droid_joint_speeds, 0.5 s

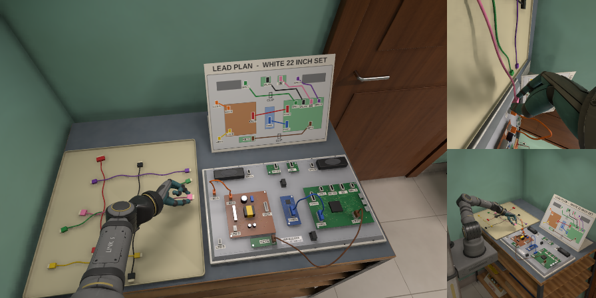R joints -78 68 -54 88 -13 44 44, 507 162 902, -2 -75 -66, 100 -3 1, 6, tips 13 26 104, 13 51 105, 5 37 53. Torso joints 588. Base. Camera 158 98 1601, 58 -7 -81, -12 -99 0

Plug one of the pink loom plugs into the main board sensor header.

[-0.01, -0.44, -0.05, -0.17, 0.03, 0.24, -0.21, 1.00, 0.000, 0.000, 0.000, 0.000, 0.000, 0.000, 0.000, 0.000, 0.000, 0.000, 0.000, 0.000, 0.000]
